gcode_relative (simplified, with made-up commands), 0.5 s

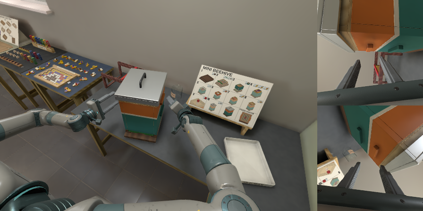R 730 -344 314, 75 54 -38, -12 68 73, 60. L 668 10 268, 98 -18 -9, -12 -19 -98, 60. Base. Camera 128 -499 902, 66 26 -71, 38 -92 1

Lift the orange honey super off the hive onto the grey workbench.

T1 G91 G1 X1.8 Y12.0 Z-22.3 A18.8 B1.1 C-6.4 S59.9
T2 G91 G1 X-0.3 Y-12.0 Z0.9 A6.6 B-4.5 C-1.4 S59.9
